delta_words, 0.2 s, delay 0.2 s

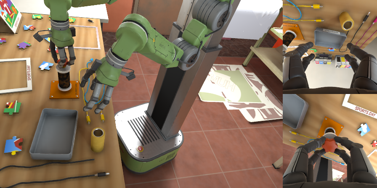R -209 549 701, 0 100 0, -63 0 77, 18, tips 19 -16 146, 18 18 146, -18 16 146, -18 -17 146. L -70 508 491, -41 91 -11, 28 0 -96, 88, tips 18 52 147, 18 -52 147, -18 -52 147, -18 52 147. Base. Camera 706, 13 68 72, 98 -18 0

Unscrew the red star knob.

R left 1 away 1 ccw 41 close 15t499520491i500470486m500472487r500527487 L right 0 tipaway 0 open 1t500500500i500500500m500500500r500500500 B500500500
